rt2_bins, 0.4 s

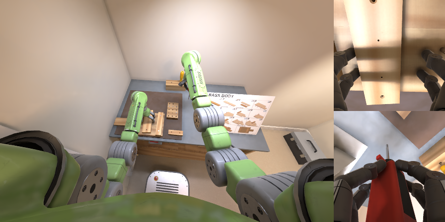R 680 -104 230, 20 -17 -96, 74 68 4, 11, tips 20 -11 144, 18 16 145, -18 26 146, -18 -22 145. L 504 206 44, 0 -1 -100, -2 100 -1, 98, tips 19 56 146, 18 -58 146, -18 -55 147, -18 55 147. Base. Camera 106 7 793, 55 5 -84, 10 -100 0

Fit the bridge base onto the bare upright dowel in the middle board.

0 128 128 128 128 128 128 255 128 128 128 128 128 128 129 128 128 128 128 127 127 128 128 128 128 128 51 128 128 128 128 132 129 128 128 128 128 128 128 128 128 128
